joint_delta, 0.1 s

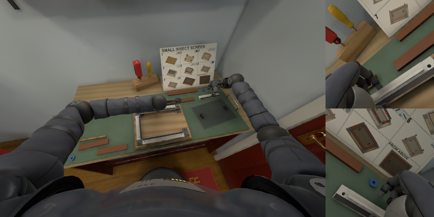R joints 41 36 -30 66 48 -57 -4, 671 -350 875, 0 0 -100, 98 19 0, 21, tips 15 22 124, 15 73 126, 6 43 74, -10 40 66, -21 39 59. L joints 62 19 -89 98 25 -89 91, 527 32 876, -1 5 -100, -98 -19 0, 14, tips 15 -27 124, 15 -67 125, 6 -45 62, -10 -43 56, -22 -41 51. Torso joints 755. Base. Head 0 55. Camera 122 0 1456, 57 0 -82, 0 -100 0

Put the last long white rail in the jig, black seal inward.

R500500500501500500501501t500500500i500500500m500500500r500500500l501499499 L496497498496495501503486t501489497i501512497m500500500r500500500l501501501 B500500500
